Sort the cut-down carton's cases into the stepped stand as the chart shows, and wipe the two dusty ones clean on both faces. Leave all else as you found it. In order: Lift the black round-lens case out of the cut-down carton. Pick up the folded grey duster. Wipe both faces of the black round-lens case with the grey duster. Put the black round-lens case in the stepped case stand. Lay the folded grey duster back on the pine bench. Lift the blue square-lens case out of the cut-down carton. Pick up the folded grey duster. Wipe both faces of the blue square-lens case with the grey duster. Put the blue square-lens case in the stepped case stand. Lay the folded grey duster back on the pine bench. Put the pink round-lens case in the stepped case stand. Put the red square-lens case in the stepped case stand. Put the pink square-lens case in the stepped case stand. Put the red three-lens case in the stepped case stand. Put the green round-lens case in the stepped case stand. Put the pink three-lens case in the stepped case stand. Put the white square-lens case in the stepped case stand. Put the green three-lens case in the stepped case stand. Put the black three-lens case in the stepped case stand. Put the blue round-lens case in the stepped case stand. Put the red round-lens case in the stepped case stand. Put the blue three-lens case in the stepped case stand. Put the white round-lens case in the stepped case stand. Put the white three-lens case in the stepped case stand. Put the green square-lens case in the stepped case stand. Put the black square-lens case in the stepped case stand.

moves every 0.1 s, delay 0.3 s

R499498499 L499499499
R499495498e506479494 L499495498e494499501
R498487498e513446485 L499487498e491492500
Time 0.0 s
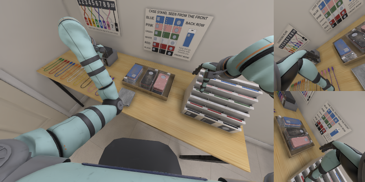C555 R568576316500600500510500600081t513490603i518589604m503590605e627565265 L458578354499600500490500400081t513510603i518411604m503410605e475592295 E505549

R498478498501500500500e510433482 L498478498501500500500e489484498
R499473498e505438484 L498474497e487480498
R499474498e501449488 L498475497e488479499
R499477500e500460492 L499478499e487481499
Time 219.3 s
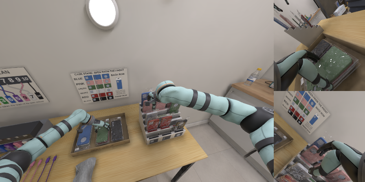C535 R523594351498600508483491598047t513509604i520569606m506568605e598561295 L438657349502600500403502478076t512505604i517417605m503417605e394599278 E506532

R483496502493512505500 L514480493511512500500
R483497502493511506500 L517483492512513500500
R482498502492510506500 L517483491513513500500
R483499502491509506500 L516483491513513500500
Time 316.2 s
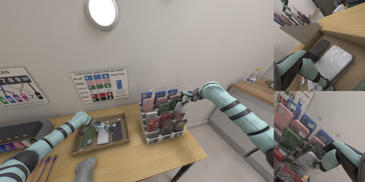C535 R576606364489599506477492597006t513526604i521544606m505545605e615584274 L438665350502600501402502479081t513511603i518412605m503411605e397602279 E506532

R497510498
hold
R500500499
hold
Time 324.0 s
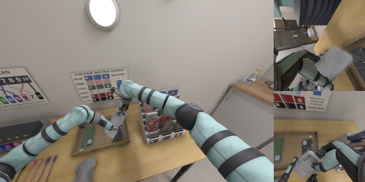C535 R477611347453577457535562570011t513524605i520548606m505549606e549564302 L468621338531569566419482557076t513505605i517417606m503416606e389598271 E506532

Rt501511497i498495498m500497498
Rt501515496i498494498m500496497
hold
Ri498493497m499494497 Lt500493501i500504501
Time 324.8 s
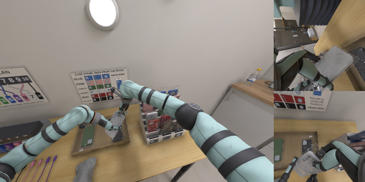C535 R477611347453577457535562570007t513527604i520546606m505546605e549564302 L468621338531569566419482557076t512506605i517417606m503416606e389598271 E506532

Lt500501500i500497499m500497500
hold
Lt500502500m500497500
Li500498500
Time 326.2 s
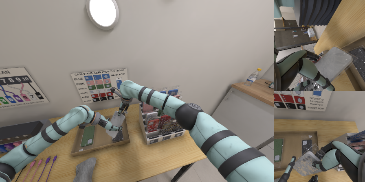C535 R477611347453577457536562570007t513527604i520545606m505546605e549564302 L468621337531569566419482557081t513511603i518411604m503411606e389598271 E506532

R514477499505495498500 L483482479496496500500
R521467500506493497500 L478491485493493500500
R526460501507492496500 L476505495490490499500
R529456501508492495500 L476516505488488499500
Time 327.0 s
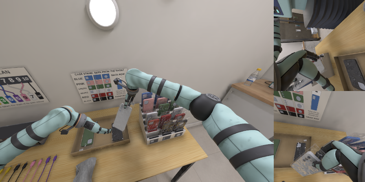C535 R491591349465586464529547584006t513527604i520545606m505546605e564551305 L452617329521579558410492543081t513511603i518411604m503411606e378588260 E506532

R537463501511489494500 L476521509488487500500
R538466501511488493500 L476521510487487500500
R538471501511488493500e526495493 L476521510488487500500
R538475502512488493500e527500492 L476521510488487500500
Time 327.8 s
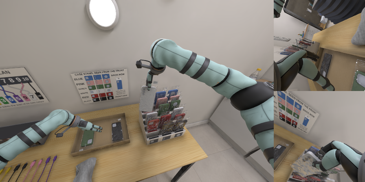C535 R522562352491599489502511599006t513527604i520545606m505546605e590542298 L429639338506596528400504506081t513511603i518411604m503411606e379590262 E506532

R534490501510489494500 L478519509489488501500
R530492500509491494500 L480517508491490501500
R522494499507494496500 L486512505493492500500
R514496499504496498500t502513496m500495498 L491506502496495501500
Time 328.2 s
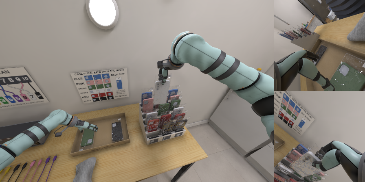C535 R539556353501600506485494599006t513527604i520545606m505546605e602545292 L417649342503599510401504485081t513511603i518411604m503411606e382591267 E506532

R507497499502498499500 L496501501
R502498499
L501499499500500500500
hold
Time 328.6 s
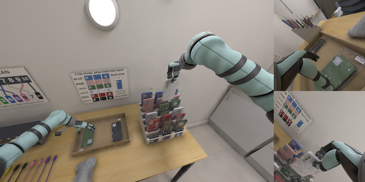C535 R547555354505599516475486596007t513527604i520545606m505546605e607548289 L411654344502600501403502475081t513511603i518411604m503411606e384592270 E506532

L501498499
hold
hold
hold
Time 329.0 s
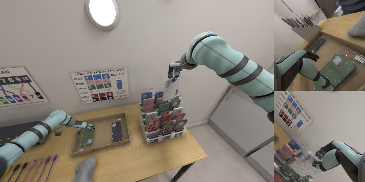C535 R547555354505599516475486596007t513527604i520545606m505546606e607548289 L411654344502600500403502475081t513511603i518411604m503411606e385592270 E506532

R500499498
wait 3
R501503500499501500500 L501499499
R501510501498502500500
R501520502498502500500 L500500499
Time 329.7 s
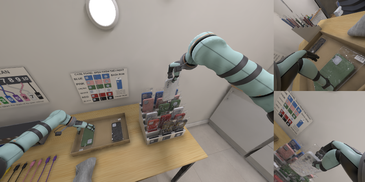C535 R547555354505599516475486596007t513527604i520545606m505546606e607548289 L411654344502600500403502475081t513511603i518411604m503411606e385592270 E506532

R501529502498502500500 L500502500
R501538499 L500503500
R502544497e504531496 L500504499
R503545496500500500500e504533494 L501505498
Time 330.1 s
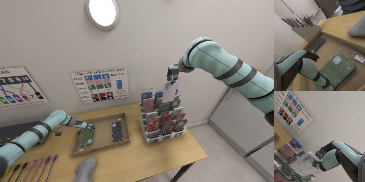C535 R547562355506599513478489597007t513527604i520545606m505546606e607552290 L411655344502600500403502475081t513511603i518411604m503411606e385593271 E506532

R502545496 L501505499
R501544497t503513496 L501505499
R501541498 L501506499
R501532500 L501506499
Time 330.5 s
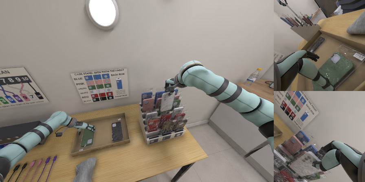C535 R547582355506599512478490597007t513527604i520545606m505546606e609566287 L411658344502600500403502475081t513511603i518411604m503411606e386594271 E506532

R500522502500501500500 L501505499
R500512504500504500500 L500505499
R500504504500506500500 L500504499
R499502503 L500503499
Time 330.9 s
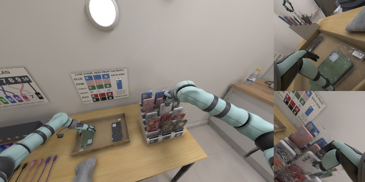C535 R547599355506599512479490597007t513527605i520545606m505546605e609575285 L411661344502600500403502475081t513511603i518411604m503411606e388596272 E506532

R498503502500499500500 L501502499
R497503500501497500500 L501501499
R494501498501497500500 L501500499
R495500497500498500500 L501500499
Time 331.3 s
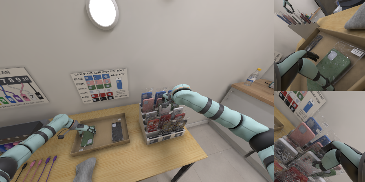C535 R547602357507599511484490598007t513527605i520545606m505546606e607576286 L411664344502600500403502475081t513511603i518411604m503411606e389597272 E506532

R498500497500498501500 L501500499
R504506498500498502500
R509513499499499504500 L500499499
R513517500499500506500 L501500499
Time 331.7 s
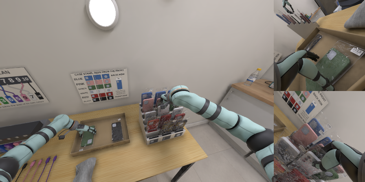C535 R544603357506599512480490597007t513527604i520545606m505546606e606577286 L411665344502600500403502475081t513511603i518411604m503411606e389598272 E506532

R513518500499500506500
R509517499499500504500
R504513499
R502506499
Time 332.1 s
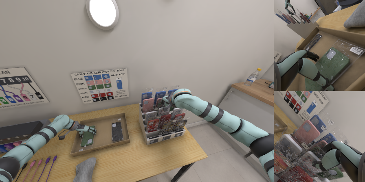C535 R548609357500599511479490597007t513527605i520545606m505546606e610581281 L411665345502600500403502475081t513511603i518411604m503411606e390598273 E506532

hold
R500499499
hold
Rt502510497i499495498m499496498 Lt500495502i500501501m500502500
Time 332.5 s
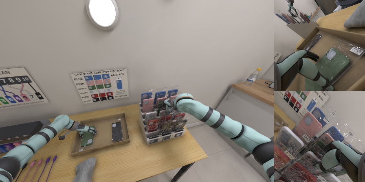C535 R550614357497599510480490597007t513527605i520545606m505546606e610584280 L411665345502600500403502475081t513511603i518411604m503411606e390598273 E506532

Rt501503499i500498499m500499499 Lt500490501i500506501m500508499
Rt500499500i500501500m500501500 Lt500487501i500511501m500511499
Rt500499500i500501500 L500499499t500499500i500508501m500499500
Rt500499500i500502500m500502500 Lt500495502i500501500m500498501
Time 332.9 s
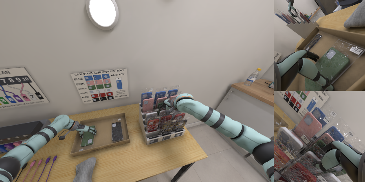C535 R549614357497599510480490597007t513526605i521546606m505546605e610584280 L411665345502600500403502475081t513507604i518413605m503413605e390598273 E506532

Rt500498500i500503500m500503500 Lt500491503i500502501m500499501
Rt500495500i499507500m500509500 Lt500491502i500502501
Rt500489500i500513500m500515500 Lt500493502
Rt500486500i499515500m500520500 Lt500492501i500504501m501502499
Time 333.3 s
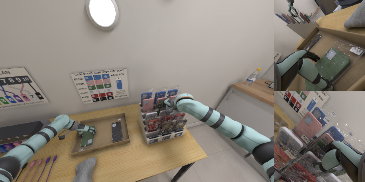C535 R549615357497599510480490597011t513524605i521548606m505547605e610584280 L411665345502600500403502475079t513506604i518415605m503414606e389598273 E506532

Rt500488500i500515500m500528499 Lt501491502i500505502m501503500
Rt500486500m500530499 Lt501489502i500506502m500503500
Rt500483500m500534499 Lt501488502i500507502
Rt500479499m500536499 Lm500503500
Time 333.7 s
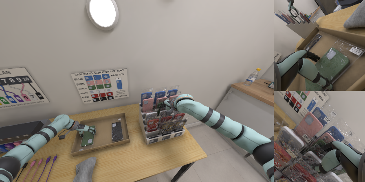C534 R549615357497599510480490597025t513520604i520564606m505550603e610584281 L411665345502600501403502475077t512505605i518415606m504415605e389598274 E506532

Rt500475499m500538498
R499498505499499500500t500471498m500538497 L500501501500500500500
Rt499467498 Lt502488501
Rt499463497
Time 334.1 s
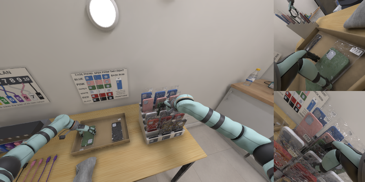C534 R549615357497599511480489597024t514525604i520568606m505553603e610584281 L411665346502600501403502475076t512505605i518416606m503415605e389598275 E506532

Rt499461496m500539498
R500498505t500460495
Rt501462495
Rt501465495m501539496
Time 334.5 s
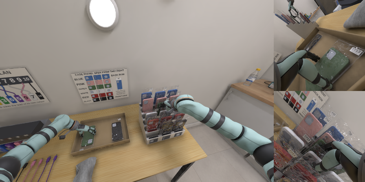C534 R549615357497599511480489597025t513523604i520568606m505553603e610584281 L411665346501600501403502475076t512504605i518416606m504415605e389598274 E506532

R500497505t502466495
R500496505t502468496
R499494505t502469496
R499491505t502471497
R499484505t503472497m500539496
R499474505
R498463504
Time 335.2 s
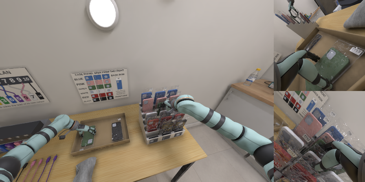C534 R549615357497599511480488597024t515524603i520568606m505554604e610584280 L411665345502600501403502475076t513504604i518416606m504415605e389598274 E506532

R498461505t498487499
R495459508497501501500t496503501 L499499502
R490459509495503504500t496510502m500517497 L499497502
R483466508493505507500t497510502m500507500 L500492501
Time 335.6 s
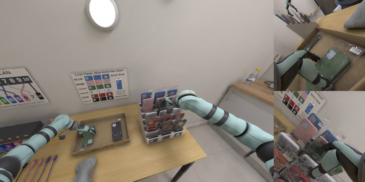C534 R549604357497599511480488597059t517500602i520568606m505575604e611578284 L411665346502600501403502475076t513504604i518416606m504415605e389598275 E506532

R479472504492507509500t498506501m500489503 L500484499
R478474501491509511500t499503501m500480504 L501474497
R478475501492509511500m500483503 L502467497501499499500
R478477502492509511500m500489501 L504466500501495498500
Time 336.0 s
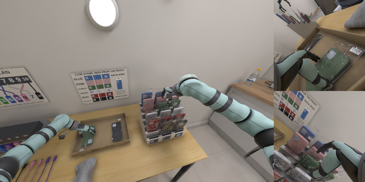C535 R544589358489599504487495599058t513508604i520568606m505589602e606568288 L411663344502600500403502475076t513504604i518416606m504415605e388596271 E506532

R478479504492509511500 L507468504502490496500
R477481505492509511500 L511472507503487494500
R477483505492509511500 L512475508504485493500
R478486504492510511500 L513477508505483493500
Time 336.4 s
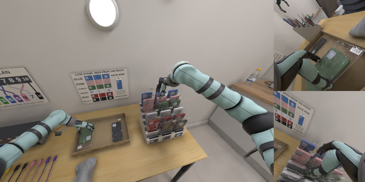C535 R533579360473596494501507600047t512510605i520568606m505570605e598561295 L412650345503600502405504469076t513504604i518416606m504415605e382590269 E506532

R478490503492510511500 L513477507505483493500
R478494502492509511500 L513477507504484493500
R478496503493509512500 L513477507504484493500
R478499504493509511500 L513477508505483494500
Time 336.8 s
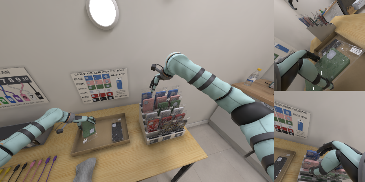C535 R523573362458590487511519597046t512510605i520568606m505569605e592557298 L417641349511599509414514451076t513504604i518416606m504415605e380589264 E506532

R478502503492509511500 L513478508505483494500
R477505503492509511500 L513478507505483493500
R477508503492509511500 L513477507505483493500
R477510502492510511500 L514478507504484493500
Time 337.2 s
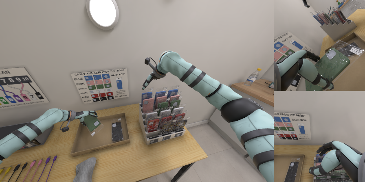C535 R511572364439578483521536591046t512510605i520568606m505569605e583557302 L423630354517596521434527430076t513504604i518416606m504415605e377584260 E506532

R478512502493510511500 L515478507504484494500e506516500
R478515503493509512500 L515477507505483494500e512530499
R477517503492509512500 L513477507505483493500e517535501
R477518502492509511500 L513477508505483493500
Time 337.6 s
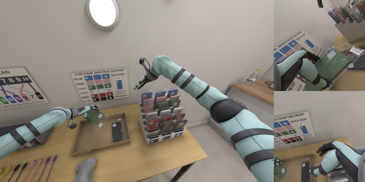C535 R500576366425564484526552582046t512510605i520568606m505569605e576560303 L429621358520593531457537418076t513504604i518416606m504415605e377585260 E506532

R477519502492509511500 L513477508505483494500i500505501m499503501
R477519502492510511500 L514477508505483494500
R478518502492510511500 L514478508505483494500
R480517502493508510500 L513479507504484495500
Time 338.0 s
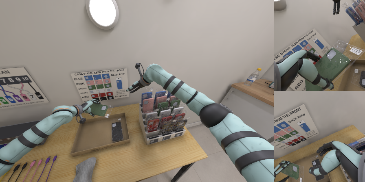C535 R489583368413548488526566571046t512510605i520568606m505569605e569567303 L434611362520588543483546413076t513504605i518416606m504415605e385599261 E506532

R483514501494507508500 L512481506504486495500
R488509500496506506500 L509486504503490496500
R494505500498504504500 L506491501502494498500
R497501499 L504495500
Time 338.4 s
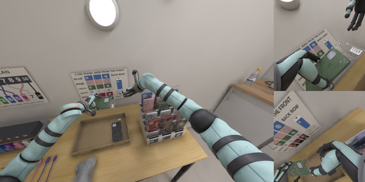C535 R479591370406534494524577560046t512510605i520568606m505569605e563572302 L439603366516584552506552415076t513504604i518417606m503416606e395608266 E506532

hold
R501498498
hold
R501499499t500501500i500497500m500497500
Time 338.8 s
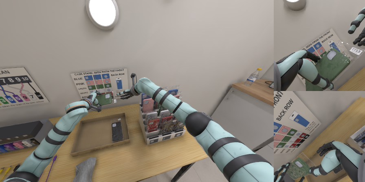C535 R475594371404528498522581555046t512510605i520568606m505569605e560574302 L441599367514581556517554418076t513504604i518417606m503416606e401612270 E506532

R497500500499499501500t500504500i500495500m500495500 Lt499488502m500503500
R492501501m500495500
R484503499t500504500i500494500m500495500
R477504498500500501500t500504500i500494500m500495500
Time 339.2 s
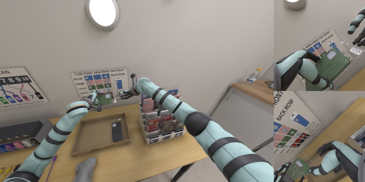C535 R474594371404528497522581555042t512511605i520566606m505566605e559574302 L441599367514581556517554418076t513505604i518417606m503416606e401612270 E506532

R474504497t500505500i500493500m500495500
R475503496t500505500i500493500m501495500
R481502496t500505500i500493500m501495500
R488500497t500505500i500493500m500495500
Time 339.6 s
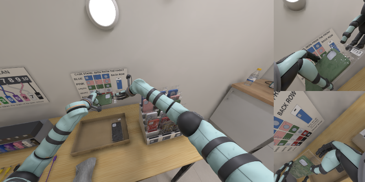C535 R465597371404526496520582554031t512516605i520559606m505560605e549573301 L441599367514581556517554418076t512505605i518417606m503416606e401612270 E506532

R496500498t500505500i500493500m500495500
Rt500506500i500493500m500495500
Rt500505500i500493500m500495500 Lt502488502i500503501
Rt500506500i500493499m500495500
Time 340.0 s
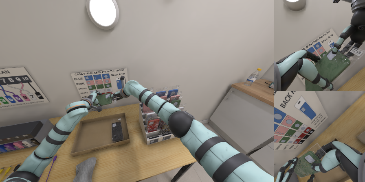C535 R459598370404527497521581554018t513522605i520550606m505554605e542571300 L441599367514581556517554418076t512505605i518417606m503416606e402612270 E506532

Rt500501500i499497499m500495500
Rm500495500
Rt500501499m500494500 L501498498500499500500
Rt500507498i499495499m500499499
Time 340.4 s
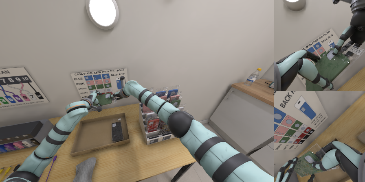C535 R459598370404527497521581554009t513525605i521546606m506548605e542571300 L441599367514581556517554418076t513504605i518416606m503415606e401612270 E506532

Rt501513497i499494498m499498498
Rt501517495i498492497m499496497
Rm499495497
Ri498491497
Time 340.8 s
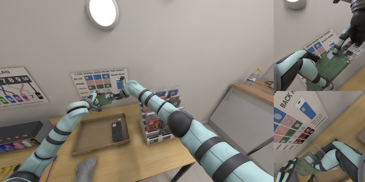C535 R459598370404527497521581554007t513525605i520545606m506546605e542571300 L441599367514581556518554418076t513504605i518416606m503415606e402612270 E506532

R501497498
Rt501514496
hold
L501498499
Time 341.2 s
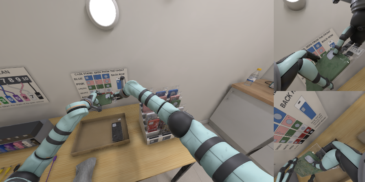C535 R459598370404527497521581554006t513527605i521545606m505546605e542571300 L441599367514581556518554418076t513504605i518415606m503415606e402612270 E506532

hold
Lt500489501i499505501
Lt500495501i500503501m500502500
Lt500501500i501500500m500501500
Li500499500m500499500
Lt500501500i500498499m500498500
Lt500501500i500497499m500497500
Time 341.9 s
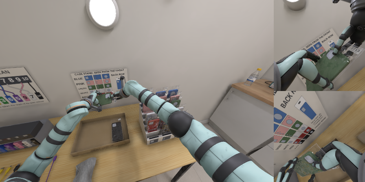C535 R459598370404527497521581554006t513526605i521545606m505546605e542571300 L441599367514581557518554418077t513504605i518415606m503415606e402612270 E506532

Lt500504499i500497499m500497500
Lt500504499m500497500
hold
hold
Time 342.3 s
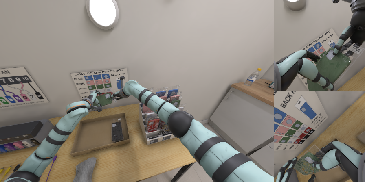C535 R459598370404527497521581554006t512526605i521544606m505546605e542571300 L441599367514581557518554418081t513506605i518413605m503413606e402612270 E506532

Lt500501500i500499500
hold
Lt500501500
L501496498
L500493495
R503497498500499499500 L499488491
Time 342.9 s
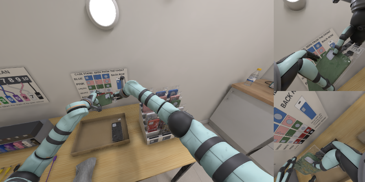C535 R459598370404527497521581554006t512526605i521544606m505546605e542571300 L441599367514581556518554418081t513510603i518412605m503411606e402612270 E506532

R505495497501498498500 L498481487
R509492496504497496500 L497475483m501500499
R514488495506494492500 L497470479
R519484495507492490500 L498472478499503501500
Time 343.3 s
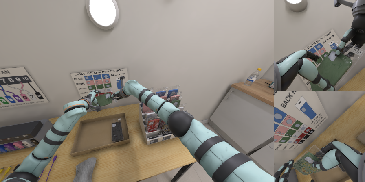C535 R460597370404528496521581555006t512526605i521544606m505546605e543570300 L441594364514581557518554418081t513511603i518412605m503411606e400611270 E506532

R521483494508491489500t503515495i497491496 L500480479498507503500
R521483494509490488500 L503493484498510504500
R521482494509489487500e514484505 L506509492497512505500
R521482494509489487500 L507520498496513505500
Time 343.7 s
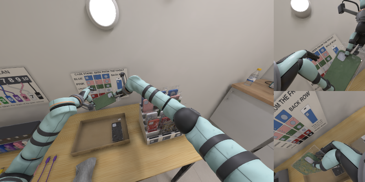C535 R467592369410543490526571566006t512526605i521544606m505546605e550568302 L439584355515582555513553416081t513511603i518412605m504411605e395607269 E506532

R521482495509490488500 L508523500496513505500
R521482494509490488500 L509523500497513505500
R521482494509490488500 L509522499497513505500
R521482494509490487500 L509522499496513505500
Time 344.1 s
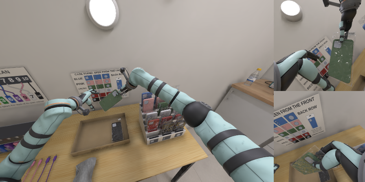C535 R476585367423561484527555579006t512526605i521544606m505546605e557562304 L442591354518586547493549413081t513511603i518412605m504411605e391605265 E506532

R520482493508490487500 L509522500496514505500
R520483493508490488500 L509523500497514504500
R521483494509490488500 L509523500497513504500
R521483494509490487500 L509523500496513505500
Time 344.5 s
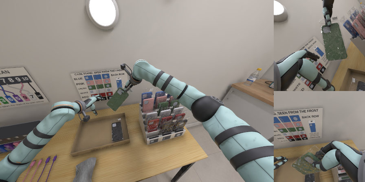C535 R485579364439577483523538589006t512526605i521544606m505546605e563556304 L446602354520590538471543415081t513511603i518412605m504411605e389603264 E506532

R521483494508490487500 L509522500496514506500
R521483493509490488500 L509522500497513505500
R520483493509490488500 L509522500497513505500
R520483493508490487500 L509523499496513505500
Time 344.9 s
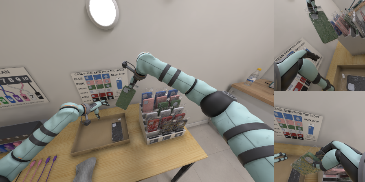C535 R495572362457589486515522596006t512526605i521544606m505546605e569550304 L449614354520594529450535421081t513511603i518412605m504411605e388601265 E506532

R520483493508490487500 L509522499496513505500
R520483493509490487500 L510523500497514505500
R521484493509490488500 L510522500497514505500
R521484493509490488500 L509522500497513505500
